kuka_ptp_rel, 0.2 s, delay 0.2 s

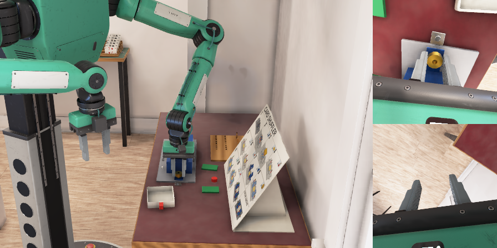R joints 89 68 -105 131 -102 78 -91, 416 -295 331, 0 1 -100, 41 91 1, 50. L joints 67 32 -125 101 53 -51 -156, 412 165 32, 0 -1 -100, -90 -43 0, 25. Torso joints 870. Base. Camera 1130 -1153 902, -42 81 -41, 89 46 0

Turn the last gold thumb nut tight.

R: PTP_REL {A1 0.00, A2 0.00, A3 0.00, A4 -0.05, A5 0.03, A6 -0.01, A7 -0.06}
L: PTP_REL {A1 -0.23, A2 0.14, A3 0.30, A4 0.13, A5 -0.41, A6 -0.26, A7 1.01}
L: GRIP(40.5)
